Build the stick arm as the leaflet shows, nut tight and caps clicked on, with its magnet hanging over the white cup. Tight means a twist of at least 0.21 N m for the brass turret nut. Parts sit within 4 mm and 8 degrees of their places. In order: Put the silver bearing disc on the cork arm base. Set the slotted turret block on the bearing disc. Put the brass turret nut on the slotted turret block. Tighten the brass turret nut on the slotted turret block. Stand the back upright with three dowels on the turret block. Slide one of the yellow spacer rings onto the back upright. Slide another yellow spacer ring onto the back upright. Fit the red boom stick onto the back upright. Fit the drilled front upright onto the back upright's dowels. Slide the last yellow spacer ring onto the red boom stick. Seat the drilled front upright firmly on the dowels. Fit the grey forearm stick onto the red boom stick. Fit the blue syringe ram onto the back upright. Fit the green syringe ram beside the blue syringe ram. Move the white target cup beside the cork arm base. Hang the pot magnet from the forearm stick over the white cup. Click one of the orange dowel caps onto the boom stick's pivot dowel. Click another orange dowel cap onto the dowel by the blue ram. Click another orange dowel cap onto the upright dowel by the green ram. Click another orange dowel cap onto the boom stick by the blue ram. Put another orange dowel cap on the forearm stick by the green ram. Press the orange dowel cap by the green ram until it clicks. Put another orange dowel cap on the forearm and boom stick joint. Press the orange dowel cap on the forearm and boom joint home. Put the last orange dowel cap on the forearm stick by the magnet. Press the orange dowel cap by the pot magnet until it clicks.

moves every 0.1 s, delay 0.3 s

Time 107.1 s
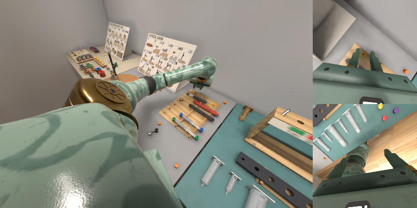C546 R573557203500600500541500409110e586523135 L567606390518587546593500464030e488577353 E566546

L500512499
L500511499
L499508500
L499505500
L500503500
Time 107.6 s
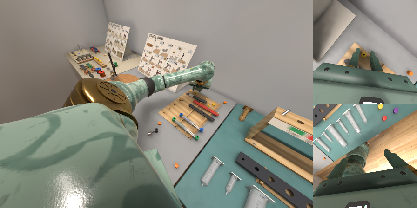C546 R573557203500600500541500409110e586523135 L567611390519586547593500464030e487578352 E566546

L500502500
hold
hold
L500499500500500500494
hold
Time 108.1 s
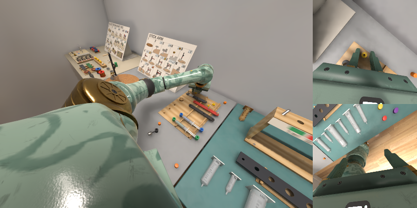C546 R573557203500600500541500409110e586523135 L567614390519586547593499464030e487579352 E566546

L499499499500500500494
hold
L500499500501500500494
hold
L500500500500500500495
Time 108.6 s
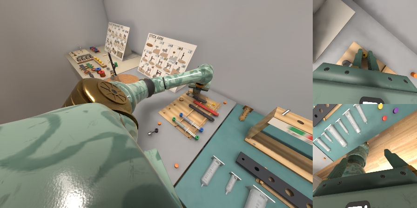C546 R573557203500600500541500409110e586523135 L567614390519586547593500464017e487579352 E566546

hold
L499499500500500500495
L499499500500500500504
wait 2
L500496499
L500491500
